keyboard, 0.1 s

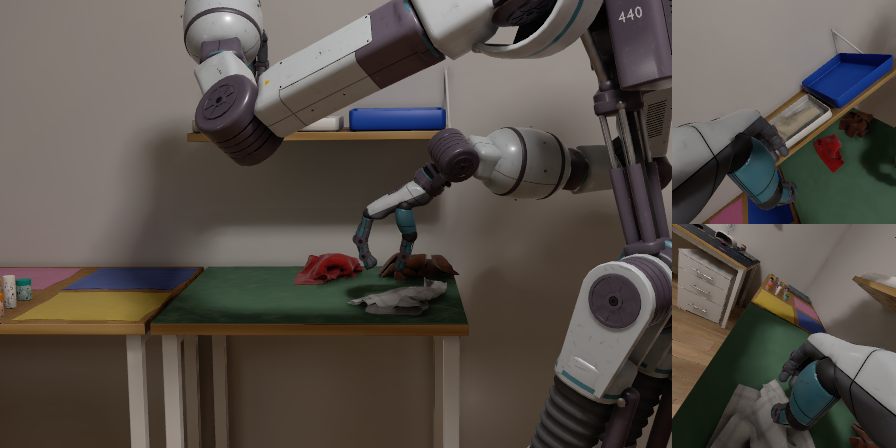R 92 350 1917, -8 100 3, -95 -9 31, 38, tips 21 29 153, 30 87 155, 6 87 154. L -173 -3 2032, 0 100 2, -18 2 -98, 44, tips 21 -26 153, 30 -91 155, 6 -90 154. Base. Camera 1202, 0 14 99, 100 1 0

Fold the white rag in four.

R> a1 f2 s8 L> a4 f7 s17 x1
